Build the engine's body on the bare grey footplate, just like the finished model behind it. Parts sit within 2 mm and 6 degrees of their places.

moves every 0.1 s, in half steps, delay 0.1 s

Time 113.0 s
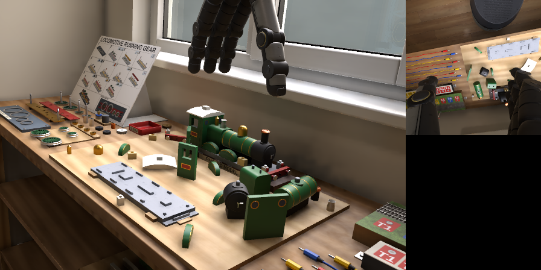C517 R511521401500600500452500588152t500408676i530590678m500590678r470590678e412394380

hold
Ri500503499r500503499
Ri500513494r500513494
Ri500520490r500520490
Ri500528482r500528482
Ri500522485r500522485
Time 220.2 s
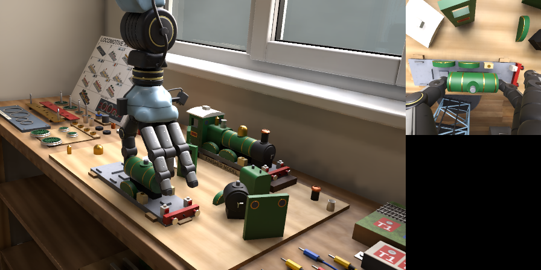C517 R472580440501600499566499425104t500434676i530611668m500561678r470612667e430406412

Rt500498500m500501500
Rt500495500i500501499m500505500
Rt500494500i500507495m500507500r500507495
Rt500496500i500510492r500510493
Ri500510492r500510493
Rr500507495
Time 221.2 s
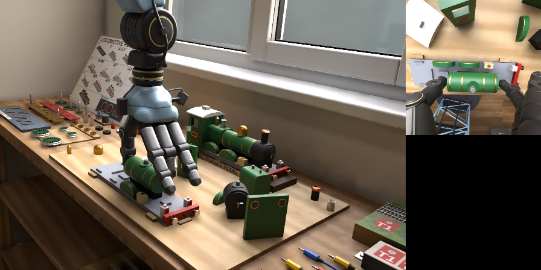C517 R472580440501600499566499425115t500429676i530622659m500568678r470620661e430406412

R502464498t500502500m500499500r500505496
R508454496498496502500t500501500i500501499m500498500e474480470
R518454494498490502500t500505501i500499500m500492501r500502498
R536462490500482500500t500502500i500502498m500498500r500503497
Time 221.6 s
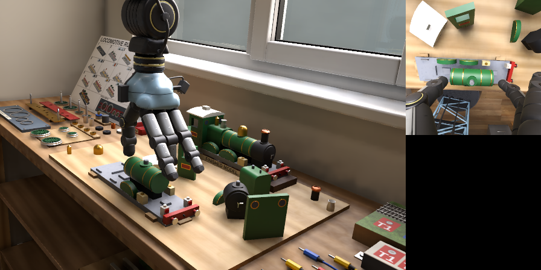C517 R474571440501600499568498427111t500431676i530622659m500565678r470622659e425402407

R548476484500472500500t500505500m500496500
R566490479500462500500t500502499m500497499
R582496475500456500500t500504500m500495500
R590500473500450500500t500506500m500495500
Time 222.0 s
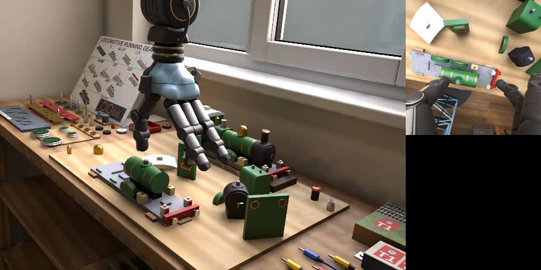C517 R486568436501600499584498445102t500435676i530622659m500561678r470621661e429403400

R594500471500448498500t500509500m500495500
R594500471500448498500t500510500m500495500
R592500471500450498500t500508500m500494500e548534448
R584500473500454498500t500507500m500495500
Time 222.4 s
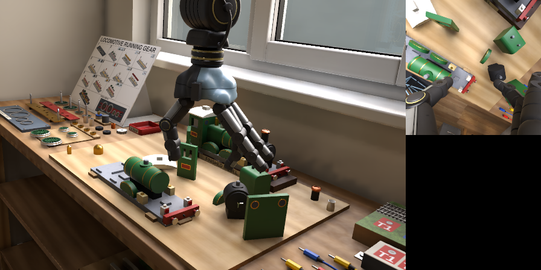C517 R505568430502600500598498479087t500445676i530622659m500555678r470621660e439410391

R574502477500460498500t500506500m500494500
R556506482500468498500t500503500m500495500
R540514488500478498500t500504500m500495500
R524514492500488498500t500504500m500495500
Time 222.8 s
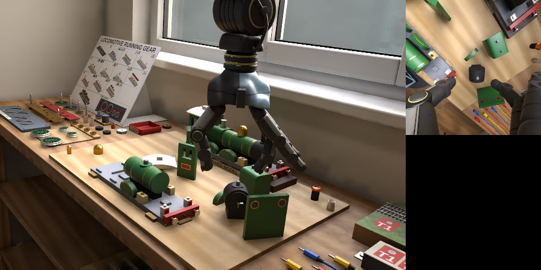C517 R517569426503600500600497503076t500449676i530622659m500549678r470621660e446416384

R512512496500494498500t500505500m500495500
Rt500505500m500495500
R498502500500500500500i500502498m500495499r500503497
Rt500501500m500499500r500504496
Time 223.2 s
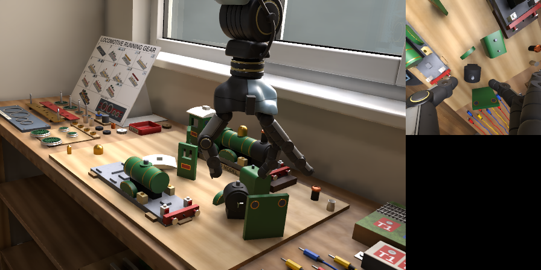C517 R519571426504600500600496505065t500454676i530622659m500543678r470621660e448417384

Rt500503500m500497500r500504497
R500500500t500501500i500504496m500500501r500503497
R500506500r500504496
R500516502m500501500r500502498
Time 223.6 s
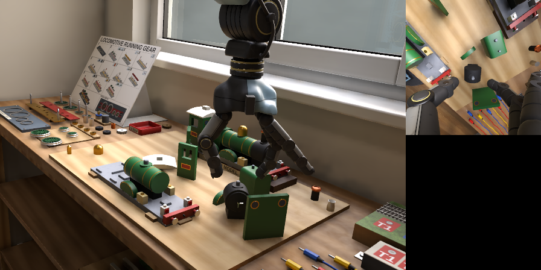C517 R519571426503600500600497505063t500455676i530622660m500542678r470623659e448417384

R500526502
R500532500
R500532500
R500532500
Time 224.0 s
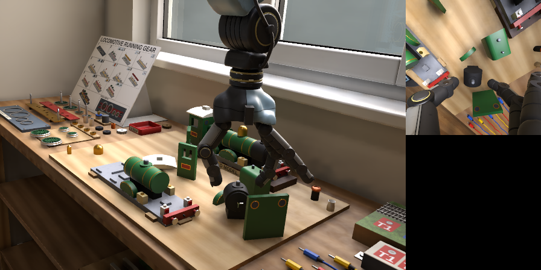C517 R519576426503600500600497505063t500455676i530622660m500542678r470625657e450420385

R500532500
R500530500
R500522500t500504500i500503497m500496500
R500514500t500505500m500493500
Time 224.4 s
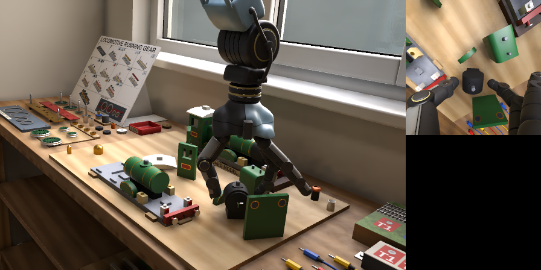C517 R518583426503600500600497505063t500456676i530622660m500542678r470625657e454423386

R500508500t500505500m500495500
R500504500t500506500m500495500
Rt500506500m500495500
Rt500502500m500498500
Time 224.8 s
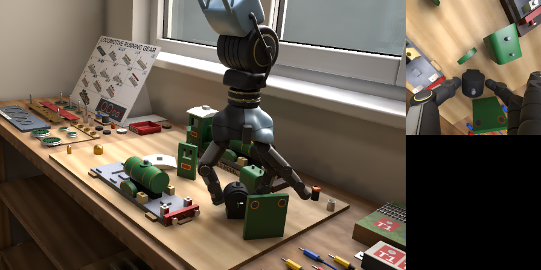C517 R519584426503600500600497505052t500461676i530621660m500536678r470625657e454424387

Rt500505499i500502498m500492499r500498502
Rt500509498i500499501m500486497r500493506
R500494500t500512497i500495504m500483495r500493506
R498486500t500510497i500493506m500487496r500492506e494494488
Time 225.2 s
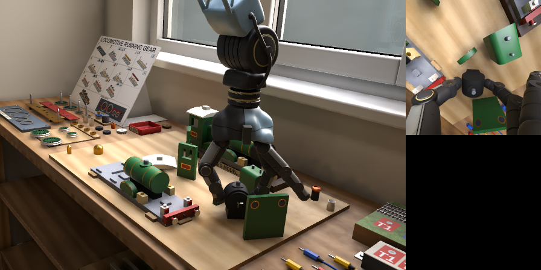C517 R519584426503600500600497505045t500464676i530619662m500532678r470621660e455424387

R488468500500494500500t500509498i500492506m500488497r500492506e480480482
R470446500500482500500t500507499i500493505m500490498r500492506
R442438499500466500500i500495503m500491498r500492505
R408450499500450500500t500506499r500492505
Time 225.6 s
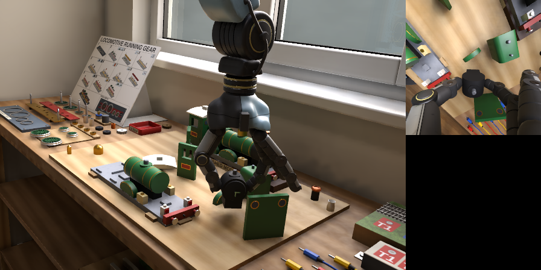C517 R515576426504600501599496513045t500464676i530608670m500533678r470612667e451420384

R388474499500438502500i500502498m500492498r500492505
R380494499500432502500t500505499i500506496r500492504
R396514499500440502500i500508495m500493498r500495502e472480478
R422532499500456502500i500508494r500499500
